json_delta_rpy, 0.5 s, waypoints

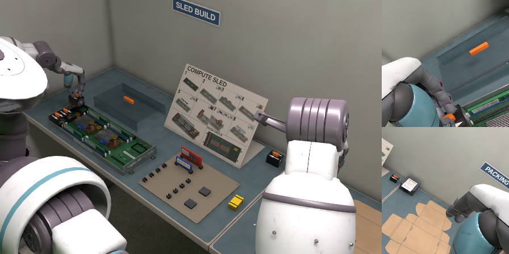R 429 -545 531, 0 0 -100, 100 0 0, 119, tips 21 -14 152, 30 130 154, 6 130 155. L 631 644 132, -3 0 -100, -99 -11 2, 5, tips 22 -44 153, 34 -70 155, 10 -69 154. Base. Camera -206 -756 1133, 60 52 -60, 67 -75 2

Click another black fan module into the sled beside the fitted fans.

{"right": {"position": {"x": 1.0, "y": 0.1, "z": 0.4}, "rotation": {"roll": 0.1, "pitch": 0.0, "yaw": 0.0}, "thumb": {"thumb_x": -0.1, "thumb_y": 0.1, "thumb_z": 0.0}, "index": {"index_x": 0.0, "index_y": -0.1, "index_z": 0.0}}, "left": {"position": {"x": -5.9, "y": 21.6, "z": -22.0}, "rotation": {"roll": 0.2, "pitch": -0.1, "yaw": -6.0}, "grip": 0.00, "thumb": {"thumb_x": 0.5, "thumb_y": -14.0, "thumb_z": -4.5}, "index": {"index_x": -1.3, "index_y": 6.3, "index_z": -2.1}, "middle": {"middle_x": -0.8, "middle_y": 6.6, "middle_z": -2.7}}, "base": {"forward": -0.4, "left": -0.3, "turn_left": 0.0}}
